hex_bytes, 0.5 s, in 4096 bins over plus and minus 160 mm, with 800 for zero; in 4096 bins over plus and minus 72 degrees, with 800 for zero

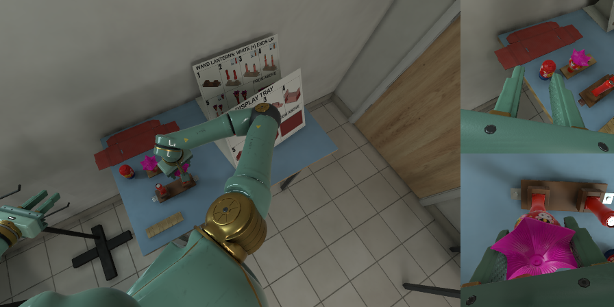R -163 832 303, 0 100 1, -71 1 -70, 60. L -516 698 167, 18 54 82, 98 0 -21, 30. Base. Camera 997, 3 91 41, 100 -3 0

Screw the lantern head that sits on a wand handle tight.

7FB803803804809C028AE800800800800800800BAA800800800
